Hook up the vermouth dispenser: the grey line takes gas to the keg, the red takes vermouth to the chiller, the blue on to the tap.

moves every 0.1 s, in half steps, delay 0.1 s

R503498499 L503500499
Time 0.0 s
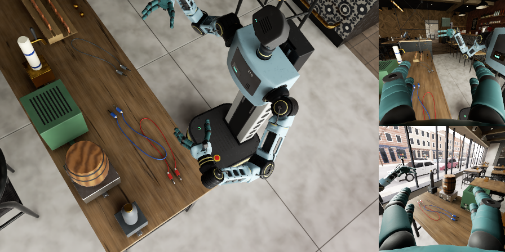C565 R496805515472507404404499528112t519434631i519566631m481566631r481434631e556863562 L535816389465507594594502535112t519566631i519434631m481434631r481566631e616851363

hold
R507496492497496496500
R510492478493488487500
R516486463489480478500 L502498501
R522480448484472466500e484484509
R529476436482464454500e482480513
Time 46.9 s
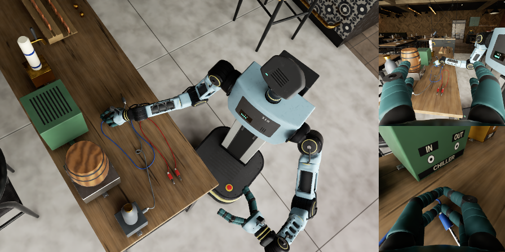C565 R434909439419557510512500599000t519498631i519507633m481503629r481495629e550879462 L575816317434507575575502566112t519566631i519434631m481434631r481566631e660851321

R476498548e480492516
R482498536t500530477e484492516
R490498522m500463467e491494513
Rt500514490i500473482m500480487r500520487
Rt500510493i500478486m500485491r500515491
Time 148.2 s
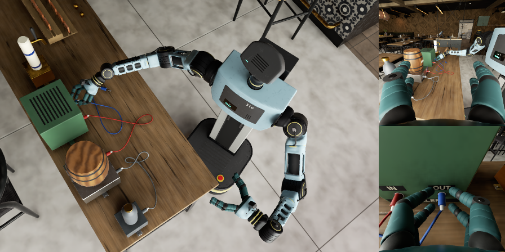C565 R398900457430551450443501582026t519479631i519521631m481521631r481479631e510857502 L567816328428507569569502572112t519566631i519434631m481434631r481566631e651851340

R573440463500498500500
R588446441500492500500e546496537
R594454429500482500500e539498528
R594466422500470500500e528492524
R594474422500462500500e515484522
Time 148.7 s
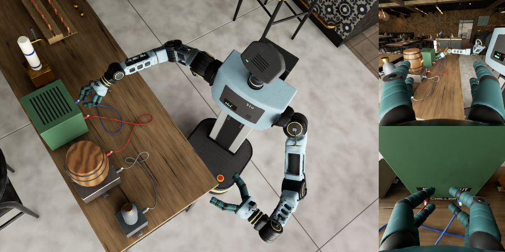C565 R414889448432552448439500580026t519479631i519521631m481521631r481479631e520856511 L567816328428507569569502572112t519566631i519434631m481434631r481566631e651851340

R588480428501456498500e505480521
R583484432499454497500e497480514
R577488435499452497500
R576490437501452498500
R576492437501452498500
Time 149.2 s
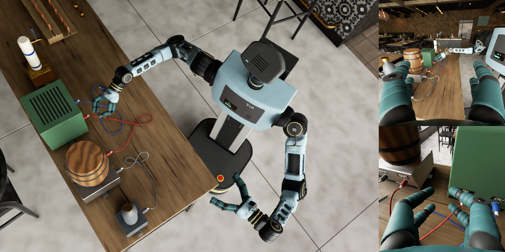C565 R432884432451553431418500558026t519479631i519521631m481521631r481479631e522852515 L567816328428507569569502572112t519566631i519434631m481434631r481566631e651851340

R578492438500452500500
R580490439500452500500
R580492439500452500500
R581494440501452498500e473494487
R582496438501452498500e468494484
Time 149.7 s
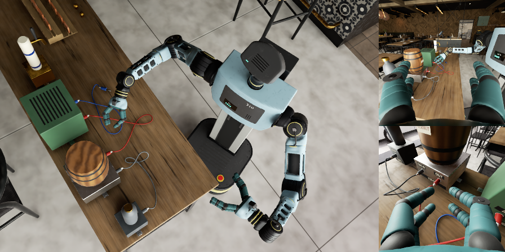C565 R450883418478554419403499526026t519479631i519521631m481521631r481479631e519852514 L567816328428507569569502572112t519566631i519434631m481434631r481566631e651851340

R584494439500452500500e466494483
R585496442500454500500
R584496444500454500500
R584496444501454498500
R585496446501452498500
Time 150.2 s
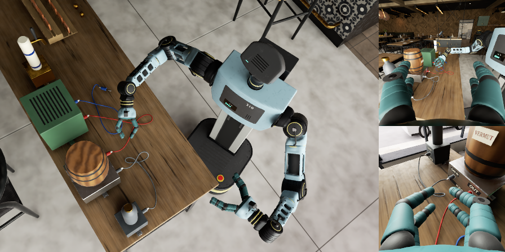C565 R468882404507554416400499491026t519479631i519521631m481521631r481479631e512851510 L567816328428507569569502572112t519566631i519434631m481434631r481566631e651851340

R584498448500452500500
R583498450500452500500
R582498451500454500500
R580498455502454501500
R579498457502454501500
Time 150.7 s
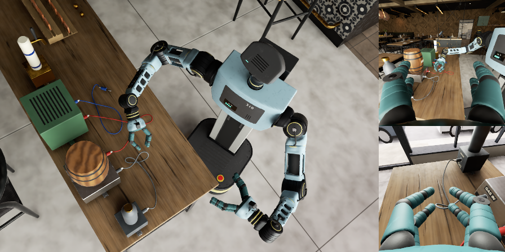C565 R487882392536555424410500457026t519479631i519521631m481521631r481479631e503851501 L567816328428507569569502572112t519566631i519434631m481434631r481566631e651851340

R576498458500452500500
R572498460500454500500
R570498464499454502500
R569498467499454502500
R566498468499454502500
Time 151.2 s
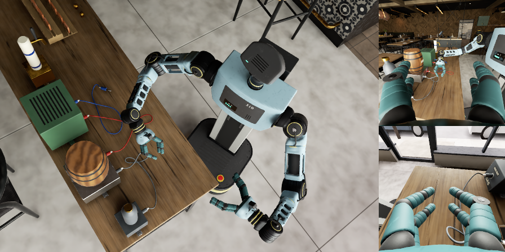C565 R504883382559556442430500429026t519479631i519521631m481521631r481479631e497855487 L567816328428507569569502572112t519566631i519434631m481434631r481566631e651851340

R562498470502454501500
R561498472502454501500
R559500476501456503500
R556500478499460502500
R549500481499466502500
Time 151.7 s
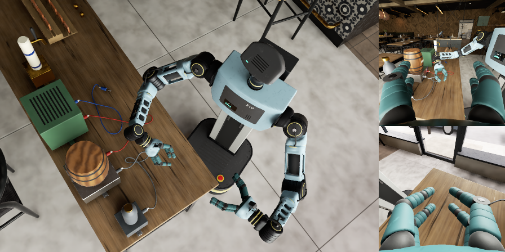C565 R518883376575557466459500409026t519479631i519521631m481521631r481479631e496859468 L567816328428507569569502572112t519566631i519434631m481434631r481566631e651851340

R537498486500474500500
R528498490500482500500
hold
hold
hold
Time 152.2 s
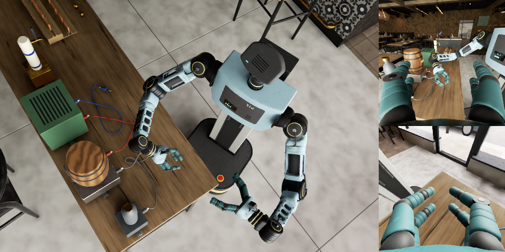C565 R526883373580557481477500403026t519479631i519521631m481521631r481479631e497860458 L567816328428507569569502572112t519566631i519434631m481434631r481566631e651851340

hold
hold
hold
R501500503
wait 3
B500498500
B498493500
B496486499
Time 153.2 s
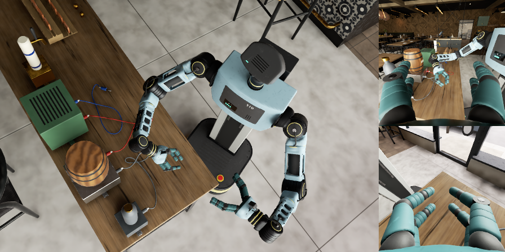C565 R525883373580557481477500403026t519479631i519521631m481521631r481479631e497860458 L567816328428507569569502572112t519566631i519434631m481434631r481566631e651851340

B495478498
B493471497
B491464497
B489457496
B488451495
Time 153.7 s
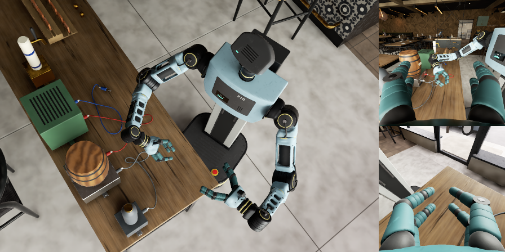C565 R515883385580557480476500403026t519479631i519521631m481521631r481479631e489860469 L556816340428507570570502572112t519566631i519434631m481434631r481566631e642851350

B487446495
B486441495
B484437495
B483434494
B483432494
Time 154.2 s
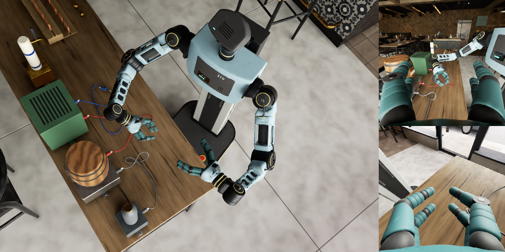C565 R493883411579557479474500403026t519479631i519521631m481521631r481479631e469860494 L533816365430507571571502570112t519566631i519434631m481434631r481566631e620851372

B483431493
B483430493
B483430494
B483431494
B483433494
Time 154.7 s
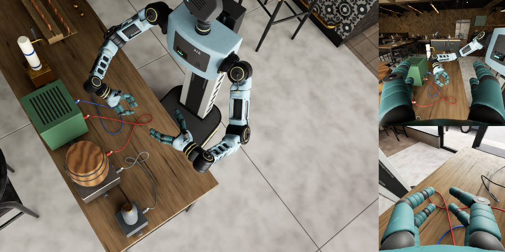C565 R466883443579557477472500404026t519479631i519521631m481521631r481479631e445860527 L506816396432507573573502569112t519566631i519434631m481434631r481566631e593851401

B484436494
B485439495
B486443495
B487448495
B489454496
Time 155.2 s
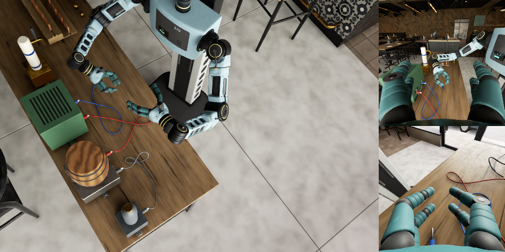C565 R444883472578557475470500405026t519479631i519521631m481521631r481479631e424860557 L482816425433507574574502567112t519566631i519434631m481434631r481566631e569851428

B491461497
B492467497
B493474497
B495481498
B497489499
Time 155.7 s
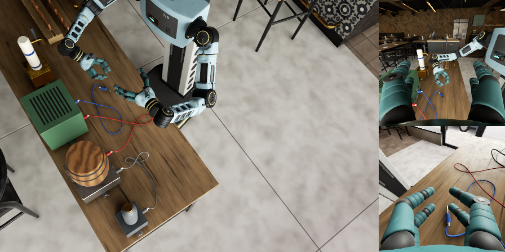C565 R432883488578557474469500405026t519479631i519521631m481521631r481479631e412860575 L469816440434507575575502566112t519566631i519434631m481434631r481566631e555851444

hold
hold
R516498513
R526496532500498500500
R541500559
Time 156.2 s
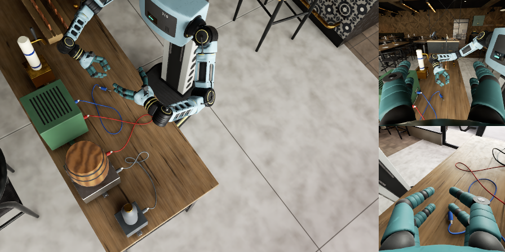C565 R432883491578557474469500405026t519479631i519521631m481521631r481479631e410860578 L469816441434507575575502566112t519566631i519434631m481434631r481566631e553851446

R545508568500496500500
R523534540
R489556496500494500500
R458564456
R445560438
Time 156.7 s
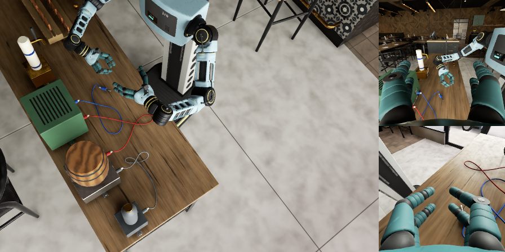C565 R436889498579557476471499404026t519479631i519521631m481521631r481479631e412861586 L469816442434507575575502566112t519566631i519434631m481434631r481566631e553851446

R447548439502500501500
R456540448
R467530461
R478522474
R487514486
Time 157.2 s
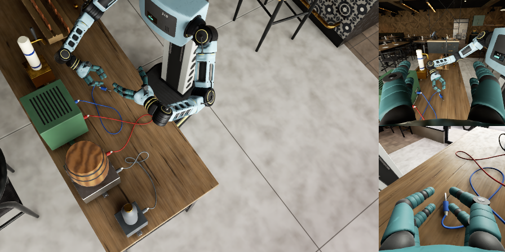C565 R426899486579557477472501404026t519479631i519521631m481521631r481479631e412861570 L469816442434507575575502566112t519566631i519434631m481434631r481566631e553851446

hold
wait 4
R501498503
hold
hold
R509510500
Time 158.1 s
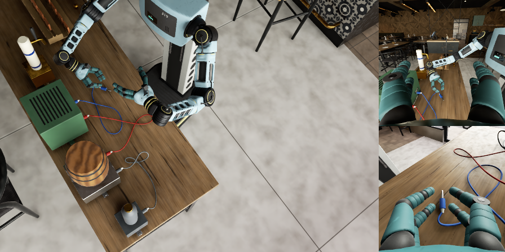C565 R424901485579558477472500404026t519479631i519521631m481521631r481479631e413861567 L469816442434507575575502566112t519566631i519434631m481434631r481566631e553851446

R518524496
R518540496
R513546498
R504542500
R502532501
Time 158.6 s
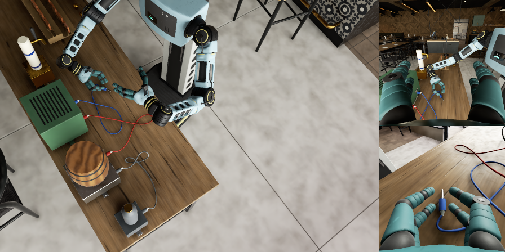C565 R427908484579557477472501404026t519479631i519521631m481521631r481479631e415862566 L469816441434507575575502566112t519566631i519434631m481434631r481566631e553851446

hold
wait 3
R501500503
Rt500505500i500496500m500495500r500505500
hold
Ri500496500m500495500
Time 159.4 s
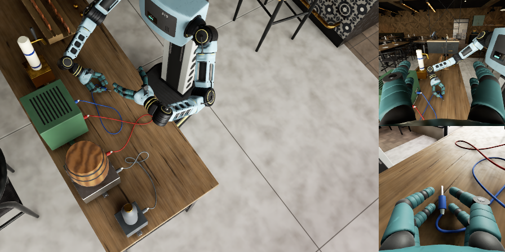C565 R427911484579557477472500404025t519480631i519521631m481521631r481480631e416863565 L469816441434507575575502566112t519566631i519434631m481434631r481566631e553851446

Rt500505500i500496500m500495500r500505500
Ri500496500m500495500r500505500
Rt500505500i500496500m500494500
Rt500505500i500496500m500499499r500499500
Rt500505500i500496500m500499499r500499500
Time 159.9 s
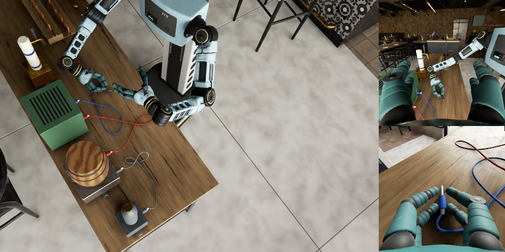C565 R427911484578558477472500404011t519487631i519515631m481516632r481486631e415863565 L469816441434507575575502566112t519566631i519434631m481434631r481566631e553851446

Rt500505500i500496500
Rt500505500i500496500
Ri500496500
Ri500496500m500499500
Ri500499500r500502500
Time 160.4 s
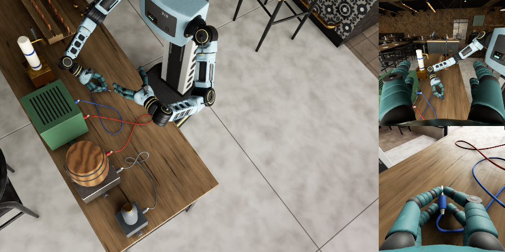C565 R427911484579557477472500404000t519495631i519509631m481517631r481485631e416863565 L469816441434507575575502566112t519566631i519434631m481434631r481566631e553851446

Rt500508496i500489494m500487495r500513495
Rt500518489i500474484m500471485r500528485
Rt500521487i500470480m500467481r500532481
R502500501t500514492i500479487m500476488r500523488
Rt500506496i500489494m500486494r500513494
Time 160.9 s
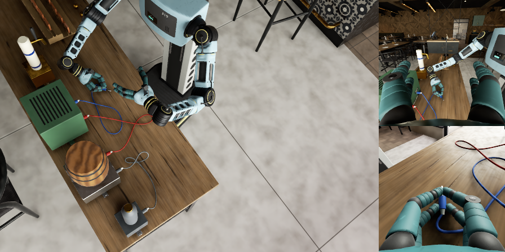C565 R427911484579557477472500404000t519497630i519507630m481514631r481488630e416863565 L469816441434507575575502566112t519566631i519434631m481434631r481566631e553851446

R502496501t500502499i500494497m500491497r500508497
R501478498t500500499i500497498m500492498r500507498
R501456494t500495500i500502500m500494499r500505499
R496436486498510499500t500492501i500505501m500495500r500503500
R493428480498520499500
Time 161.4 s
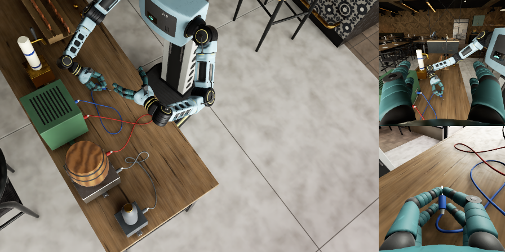C565 R427906483578558477471500404000t519493630i519508630m481515631r481486631e415863565 L469816441434507575575502566112t519566631i519434631m481434631r481566631e553851446

R492440482498532499500m500494499r500505499
R491458488500540500500t500499501i500501501m500493499
R489476496500544500500m500492498r500507499
R488484500498546499500t500501500i500499500r500508499
R489488503498546499500m500491497r500509498e504506564
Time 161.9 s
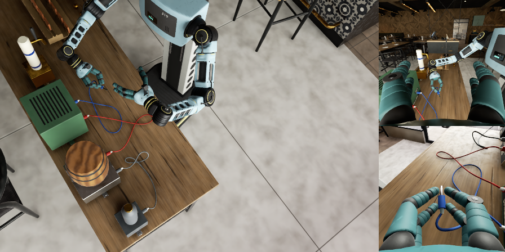C565 R424896479569558457447500415008t519488631i519512631m481514633r481485632e414863573 L469816442434507575575502566112t519566631i519434631m481434631r481566631e553851446

R488488505498546499500m500490497r500510497
R485488506498546499500t500501500
R484490507498546499500i500499500m500489496r500511496
R483492511498546499500m500488496r500512496
R483494514500546500500m500488495r500512495
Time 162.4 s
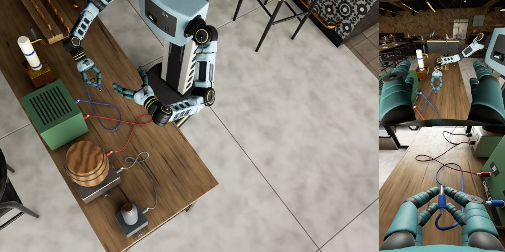C565 R420894479549558435420500439006t519489631i519511631m481514633r481486633e415864588 L469816442434507575575502566112t519566631i519434631m481434631r481566631e553851446

R481494517500546500500m500487495r500513495
R479494518500546500500m500486494r500514494
R477496521498546499500
R477496521498546499500m500485493r500515493
R475498525499546502500
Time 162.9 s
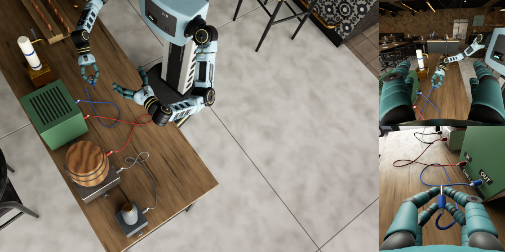C565 R415893483524557422404500471005t519489631i519511631m481514633r481486633e418863600 L469816442434507575575502566112t519566631i519434631m481434631r481566631e553851446

R474498527499546502500m500484493r500516493
R473498528500548500500
R472500530500548500500m500483492r500517492
R470500534500548500500m500482492
R469502535499546502500r500518492
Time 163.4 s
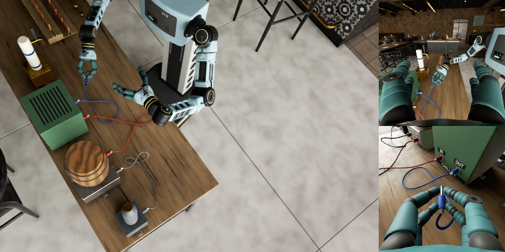C565 R408893489495557418400500507005t519489631i519510631m481514632r481486632e427866608 L469816442434507575575502566112t519566631i519434631m481434631r481566631e553851446

R466502536500546500500m500481492r500519492
R465504538502548501500m500481491
R464504540502548501500m500480491r500520491
R466506541502548501500m500479490
R465506542500548500500r500521490
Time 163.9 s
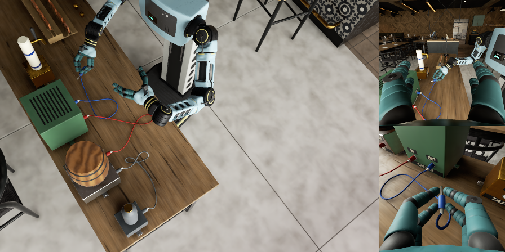C565 R400893497467557425409500541005t519489631i519510631m481514632r481486632e443872610 L469816442434507575575502566112t519566631i519434631m481434631r481566631e553851446

R463506541502548501500m500478490
R460506544502548501500m500478489r500522490
R455508548502548501500m500477489r500523490
R445514559500546500500r500523489
R435518564500542500500m500476488r500524489e534508480
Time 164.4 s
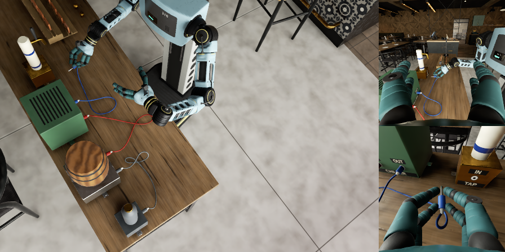C565 R390894507442557442429500570005t519489631i519510631m481514632r481486632e459877605 L469816441434507575575502566112t519566631i519434631m481434631r481566631e553851446

R428522563502530501500e505502496
R429524554502518501500m500475488r500525488e483498506
R439526535m500475487
R456522517m500474487r500526487
R477514505
